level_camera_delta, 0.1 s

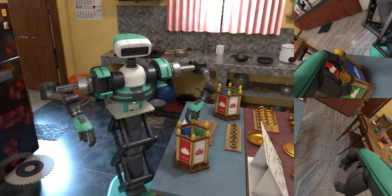R -294 700 1077, 0 100 0, 67 0 -74, 34, tips 15 22 124, 24 71 125, 6 71 125, -10 40 66, -21 39 60. L 271 785 1440, 0 100 0, 90 0 44, 40, tips 15 -19 124, 24 -74 125, 6 -74 125, -10 -40 67, -21 -39 60. Base. Camera 1031, -1 40 92, 100 2 0

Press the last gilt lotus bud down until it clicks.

R500500500500500500501t500500500i500500500r500500500l501500499 L500501500500500500501t500500500i500500500m500500500r500500500l500501499 B500500500
